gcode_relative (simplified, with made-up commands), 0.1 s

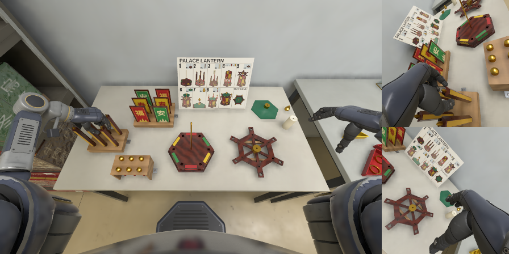R 346 -431 336, 0 1 -100, 97 26 1, 96, tips 15 -12 123, 21 106 124, 4 106 125, -13 107 122, -28 104 102. L 450 388 186, 0 0 -100, -49 87 0, 19, tips 15 -23 125, 15 -70 126, 6 -44 75, -9 -40 66, -22 -39 60. Base. Head 0 57. Camera 102 0 753, 54 0 -84, 0 -100 0

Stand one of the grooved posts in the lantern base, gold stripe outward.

T2 G91 G1 X0.0 Y0.0 Z0.0 A0.0 B0.0 C0.0 S14.0
T2 M100 (thumb) 0.1 -6.1 0.0
T2 M100 (index) 0.8 5.1 -0.2
